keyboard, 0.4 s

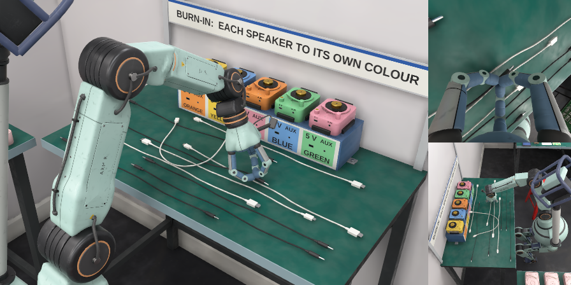R 111 803 1073, 33 90 -27, -19 -22 -96, 1, tips 0 -9 132, 5 3 130, -8 6 132. Base. Camera 828, 0 54 84, 100 -1 0

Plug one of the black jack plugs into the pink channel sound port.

> a2 r11 w1 x1
